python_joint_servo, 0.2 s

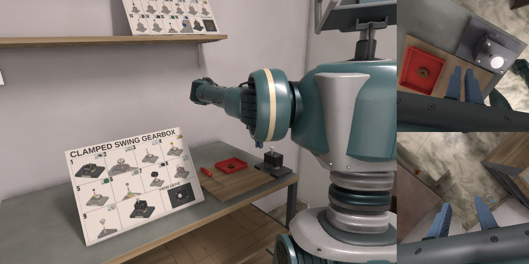R joints 102 57 -108 120 -87 81 -119, 391 -229 179, 0 0 -100, -1 100 0, 41. L joints 92 32 -105 92 -89 76 17, 490 137 125, 1 0 -100, -68 -73 -1, 8. Torso joints 486. Base. Camera -549 346 530, 95 6 -30, 5 -100 -6
right.servo_j([1.788, 0.998, -1.877, 2.087, -1.524, 1.408, -2.083])
right.gripper.move(0.041)
left.servo_j([1.603, 0.564, -1.832, 1.609, -1.561, 1.318, 0.289])
left.gripper.move(0.008)
torso.move(0.486)
base.move(0.000, 0.000, 0.000)

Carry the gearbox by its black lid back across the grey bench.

right.servo_j([1.788, 0.997, -1.877, 2.085, -1.522, 1.408, -2.084])
left.servo_j([1.620, 0.545, -1.818, 1.623, -1.547, 1.340, 0.280])
left.gripper.move(0.044)
